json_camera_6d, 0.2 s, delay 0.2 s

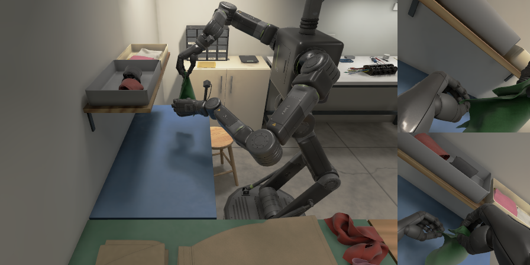R -59 -265 1127, -9 89 45, -99 -5 -10, 0, tips 16 42 123, 21 56 125, 4 57 125, -13 52 122, -27 54 109. L -90 -149 1159, -29 -28 92, 95 -17 25, 0, tips 15 -42 123, 20 -56 124, 4 -54 125, -13 -52 121, -28 -54 109. Base. Camera 1538, 0 -84 -55
{"right": {"position": [-0.059, -0.265, 1.127], "rotation": [0.070, 0.458, -0.886, -0.994, -0.048, -0.103], "gripper": 0.000, "thumb": [0.016, 0.042, 0.123], "index": [0.021, 0.056, 0.125], "middle": [0.004, 0.057, 0.125], "ring": [-0.013, 0.052, 0.122], "little": [-0.027, 0.054, 0.109]}, "left": {"position": [-0.090, -0.149, 1.159], "rotation": [-0.083, -0.946, -0.313, 0.953, -0.167, 0.252], "gripper": 0.000, "thumb": [0.015, -0.042, 0.123], "index": [0.020, -0.056, 0.124], "middle": [0.004, -0.054, 0.125], "ring": [-0.013, -0.052, 0.121], "little": [-0.028, -0.054, 0.109]}, "base": [0.000, 0.000, 0.000]}

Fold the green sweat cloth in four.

{"right": {"position": [-0.061, -0.261, 1.134], "rotation": [0.072, 0.324, -0.943, -0.995, -0.049, -0.092], "gripper": 0.000, "thumb": [0.017, 0.052, 0.119], "index": [0.020, 0.049, 0.123], "middle": [0.004, 0.054, 0.124], "ring": [-0.013, 0.052, 0.122], "little": [-0.027, 0.054, 0.109]}, "left": {"position": [-0.085, -0.152, 1.138], "rotation": [-0.085, -0.966, -0.244, 0.961, -0.145, 0.238], "gripper": 0.000, "thumb": [0.017, -0.051, 0.119], "index": [0.020, -0.050, 0.122], "middle": [0.004, -0.053, 0.124], "ring": [-0.013, -0.052, 0.121], "little": [-0.027, -0.055, 0.109]}, "base": [0.000, 0.000, 0.000]}
